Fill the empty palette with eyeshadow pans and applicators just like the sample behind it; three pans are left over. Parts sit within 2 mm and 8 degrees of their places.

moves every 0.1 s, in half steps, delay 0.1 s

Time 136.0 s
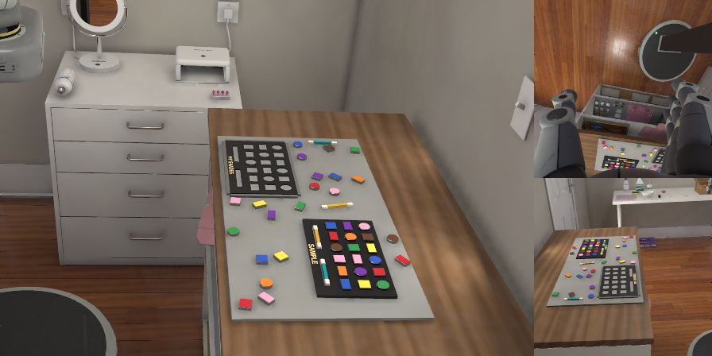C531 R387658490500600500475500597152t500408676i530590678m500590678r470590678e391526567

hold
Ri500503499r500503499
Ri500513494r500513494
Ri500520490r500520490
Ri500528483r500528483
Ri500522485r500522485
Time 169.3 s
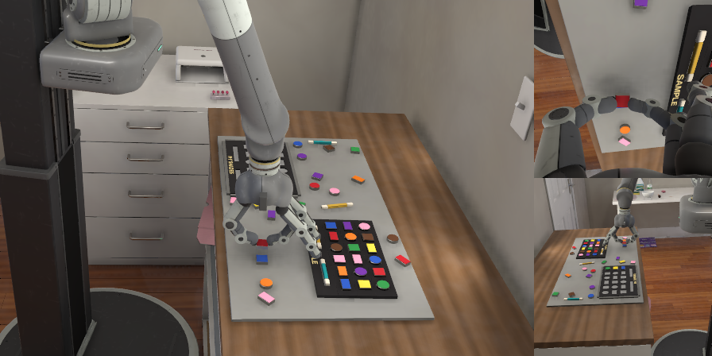C531 R518714541506600500600494499016t500478658i530609669m500518660r470609669e474554546

R517500601501494501500e554484568
R519500600500494500500i500499501m500495498e553486572
R517500601500496500500e551488578
R519500603500496500500e545490581
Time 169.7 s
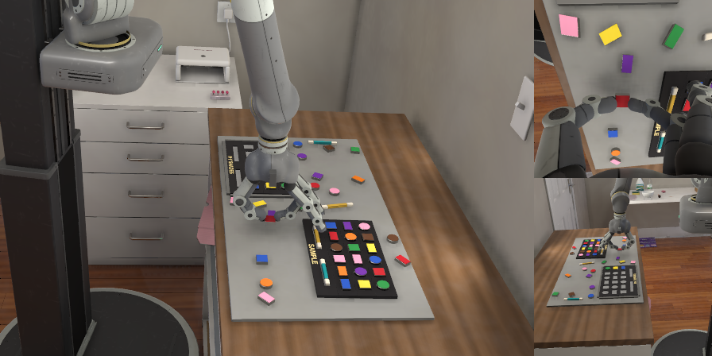C531 R522714564506600500600494503016t500478658i530609669m500518660r470609669e486551562

R519498603500494500500e541492582
R517500601e537496581
R519500600500496500500e532498580
R519500600500494500500e526500577
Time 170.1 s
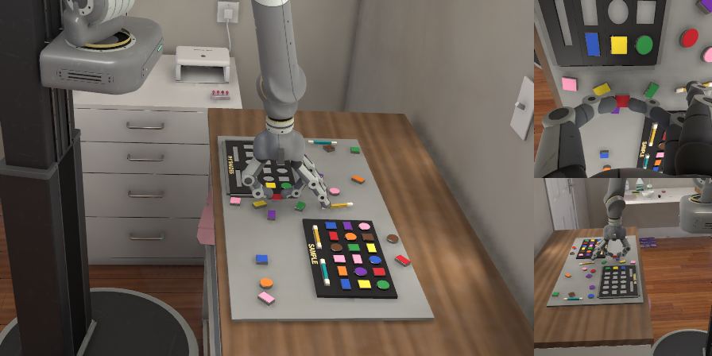C531 R525714586506600500600494506016t500478658i530608669m500518660r470609669e494550581

R517500598500494500500e522502573
R516504589
R514508573501496499500
R509514549
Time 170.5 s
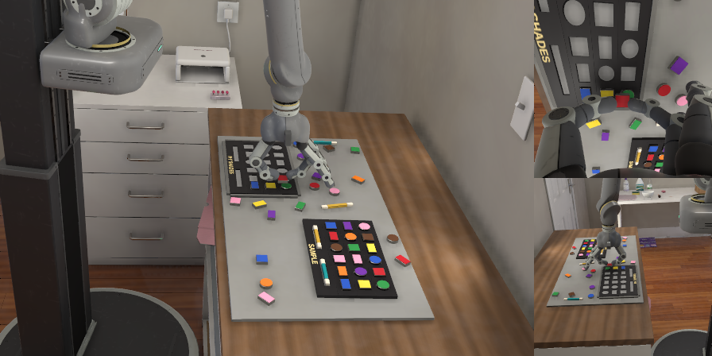C531 R529714607506600500599494509016t500478658i530608669m500518660r470609669e498551596

R505516530
R503510514
hold
hold
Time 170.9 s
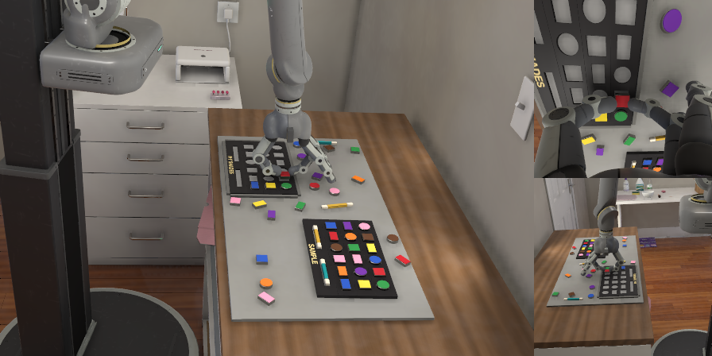C531 R530717613506600501599494510016t500478658i530608669m500518660r470609669e500553600

R499500499
hold
R500504500
R499508499
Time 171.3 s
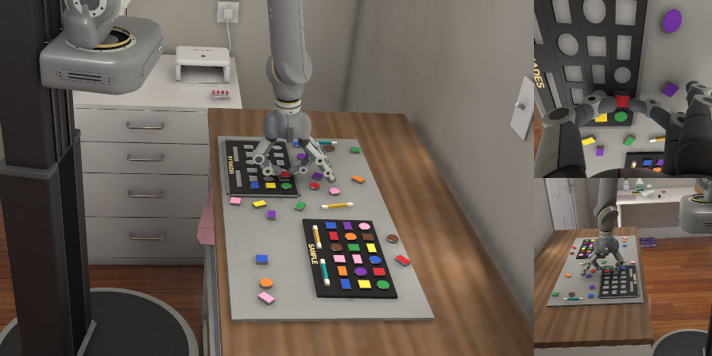C531 R530717613506600501599494510016t500478658i530608669m500518660r470609669e500553600

R499508499
R500508500
hold
hold
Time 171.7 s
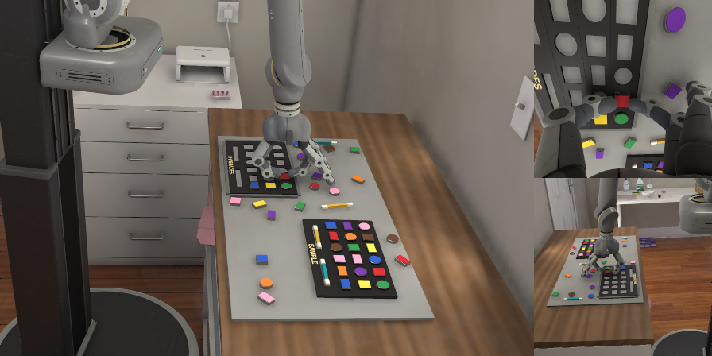C531 R530719613506600501599494510016t500478658i530608669m500518660r470609669e501555601

hold
hold
Rt500501500m500498499
R500502500t500501500m500499500
R500498500t500498500m500502500
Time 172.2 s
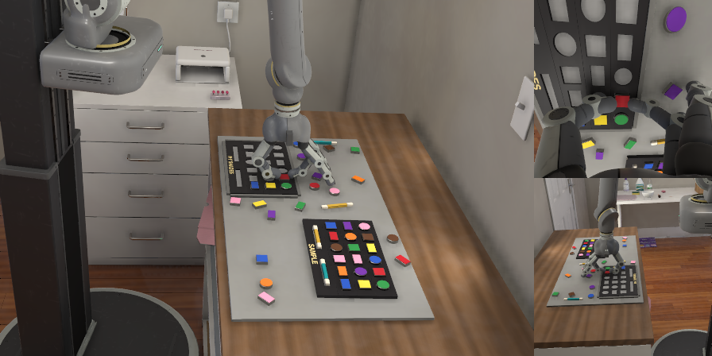C531 R530719612506600501599494510016t500478658i530608669m500518660r470609669e501555601

R500494500t500497500m500503500
R500486500i500501499m500504500r500501499
R499480501500498500500i500508494m500504500r500508494
R505478510500488500500t500497500i500512491m500505500r500512491
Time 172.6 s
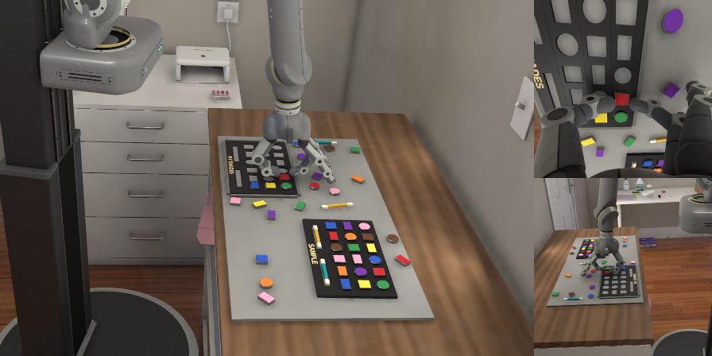C531 R530717613506600501599493510022t500476658i530609669m500521661r470609669e500553600

R509480522500474500500i500512491r500512492
R515484536499458501500i500509493r500508494
R518490545499448501500i500506495r500505496
R520496549500442500500t500499500
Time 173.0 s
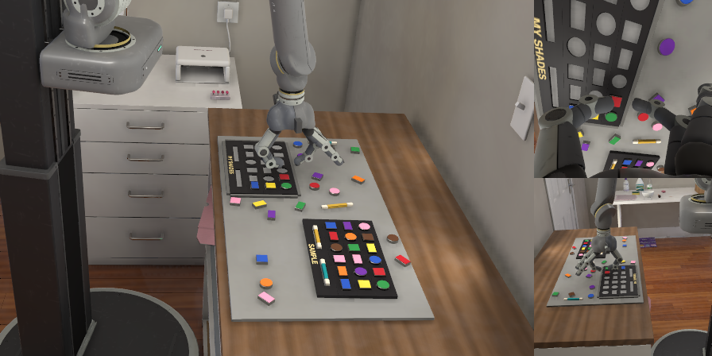C531 R533713620506600502592494539028t500474658i530623659m500525661r470622659e499552596

R521500550501442501500r500502498
R520500552501442501500
R521500550501442499500r500501499
R520500552501442499500
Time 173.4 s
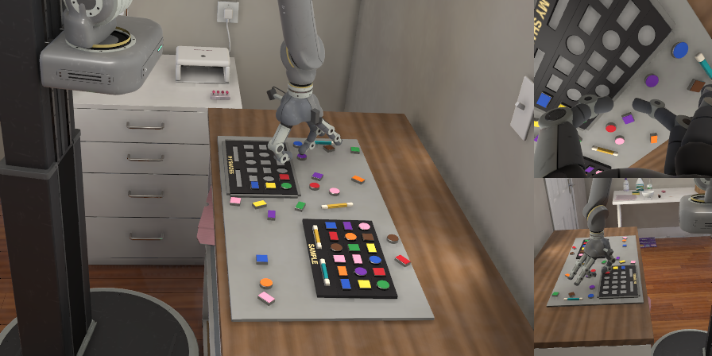C531 R537712631504600504566494575029t500473658i530624657m500525661r470624657e502557593

R520500549500444500500e518530487
R518506542500450500500
R515510536500458500500
R509508528500470500500
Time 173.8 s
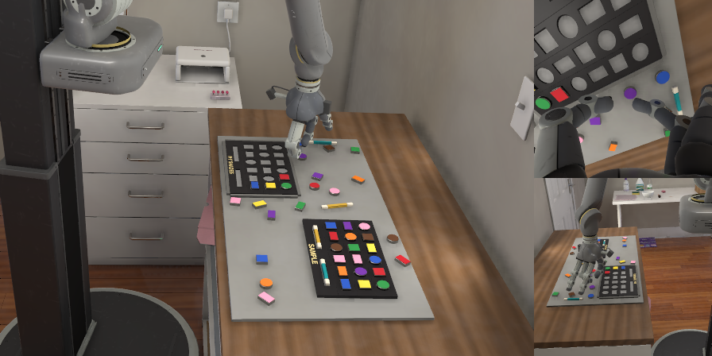C531 R541714641502600505533494594029t500473658i530624657m500525661r470624657e506563592

R506506517501482499500
R504504507501492499500
hold
hold
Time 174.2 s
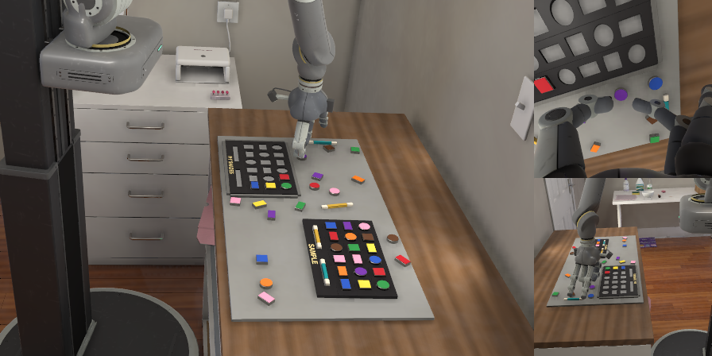C531 R542715643502600506524494597029t500473658i530624657m500525661r470624657e507565593

hold
R499512499
R500524497
R500524500
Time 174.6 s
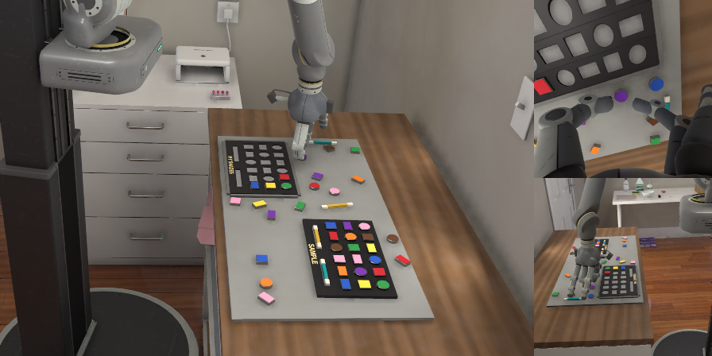C531 R542717643501600506524494597029t500473658i530624657m500525661r470624657e508567593

R500516500t500504500m500495500
R500510500t500505500m500494500
hold
Rt500504500m500494500
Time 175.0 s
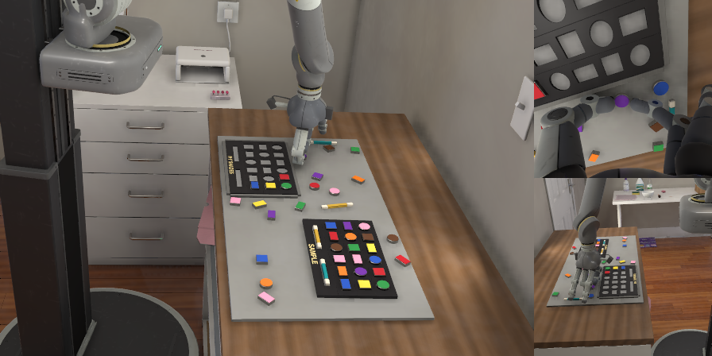C531 R542720643502600506525494597020t500477658i530624657m500520661r470624657e509569594

Rt500503500m500494500
Rt500503500m500494500
Rt500500499i500499501m500497498r500499501
Rt500501498i500494505m500496497r500494505
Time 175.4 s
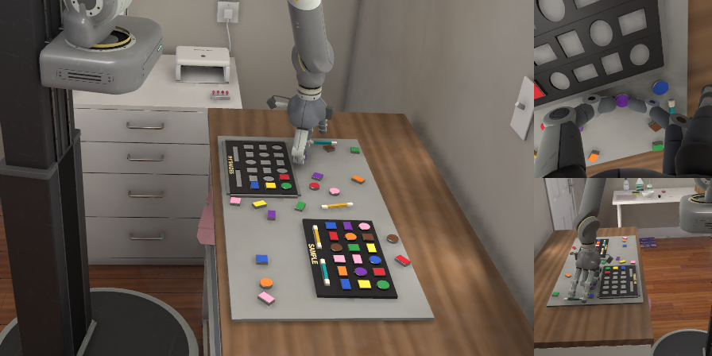C531 R542720643502600506525494597017t500478659i530624657m500518662r470624657e509568594

Ri500493506r500493506
R500496500t500504498i500492506m500495498r500492506
R500488500i500492506r500492506
R497480497500502500500i500493505r500492506
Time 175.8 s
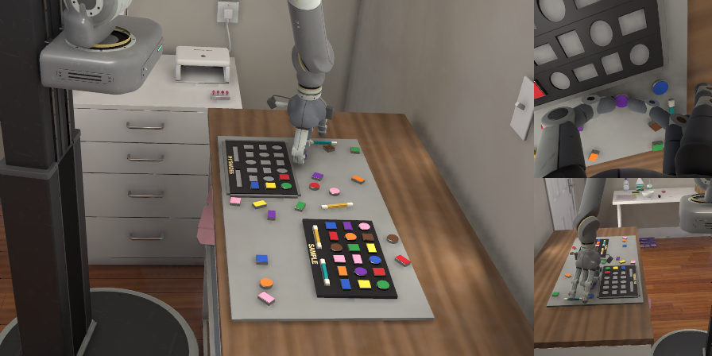C531 R542719643502600506525494597017t500477658i530615664m500517661r470616664e509568594

R490478488500512500500i500493505r500494504
R484478476500526500500r500495503
R475484463500542500500
R467490453501552501500
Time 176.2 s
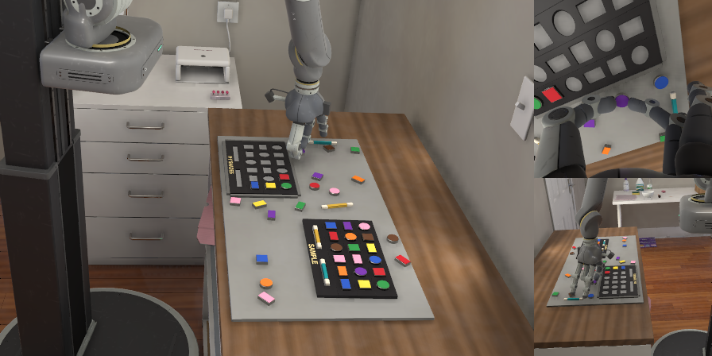C531 R539714638503600505543494590017t500477658i530609669m500517661r470609669e505561593

R463494449501556501500
R463498446499558501500e479468511
R463500449499558501500e482472519
R463500449499558501500e484474523
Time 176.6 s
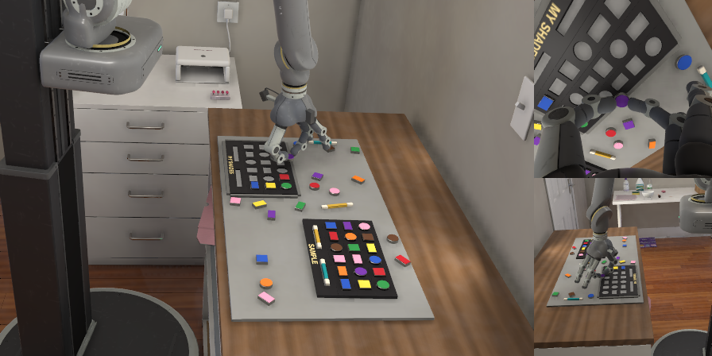C531 R531714627505600504577494564017t500477658i530609669m500517661r470608669e500554596

R464500447499558501500e485474527
R464502450500556500500e487480532
R467504456499550499500e491486533
R473508464499542501500e497496530
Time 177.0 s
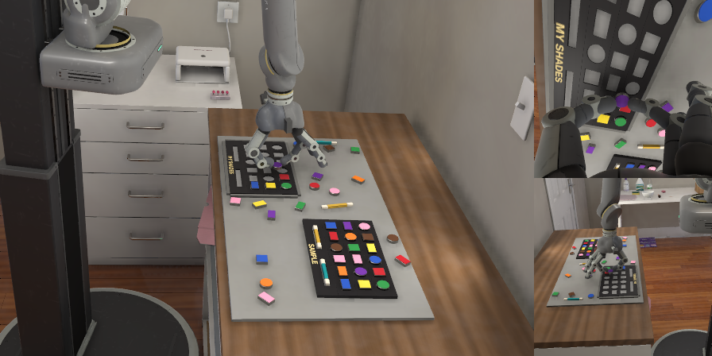C531 R523714616506600502596494526017t500477658i530609669m500517661r470608669e497549602

R484514474499530501500e504504528
R491516483500518500500e508510524
R494510492500508500500e508506515
Re503502508
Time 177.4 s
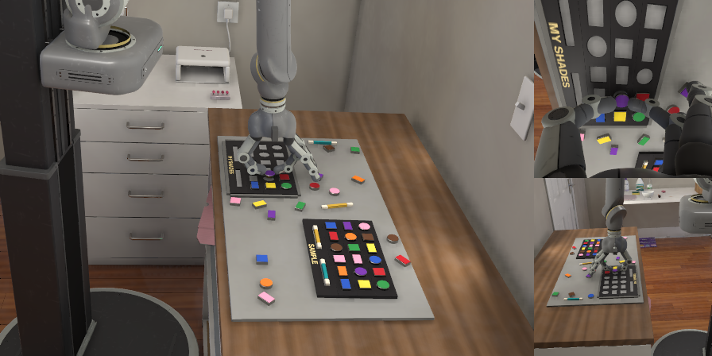C531 R521717612506600501599494511017t500477658i530609669m500517661r470608669e498550606

hold
hold
R499504501
R499508501t500502499i500501499m500495497r500501500
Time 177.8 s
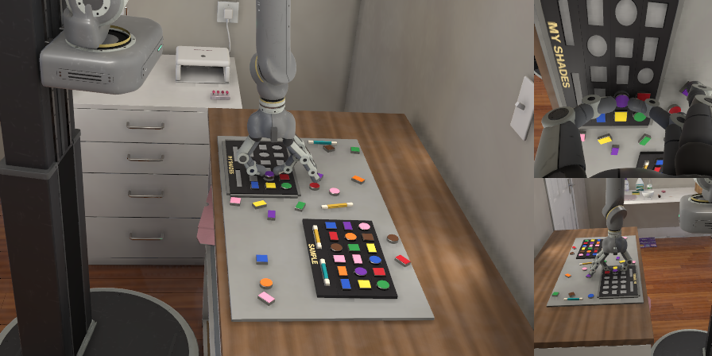C531 R520717612506600501599494511017t500477658i530609669m500517661r470608669e499551607

R500510500i500502498r500503498
R500508500500502500500i500504497r500504498
Ri500505497m500496498r500505497
Ri500505497r500505497
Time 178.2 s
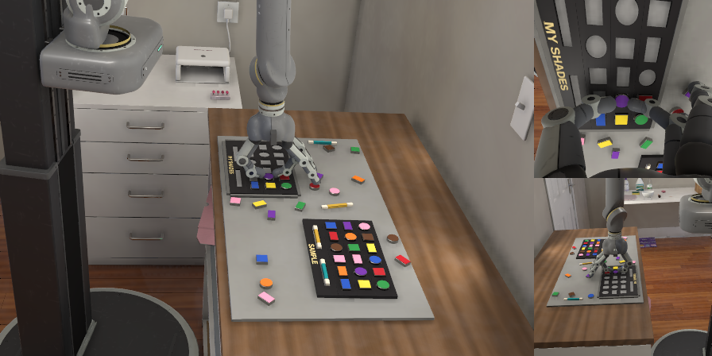C531 R520719612506600501599494510017t500477659i530611667m500517661r470612667e500552609

Ri500504497r500503497
Ri500503498r500503498
Rt500502499i500502499m500497499r500502499
Rt500501500i500499500m500499500r500500501
Rt500499500i500497502m500501500r500497502
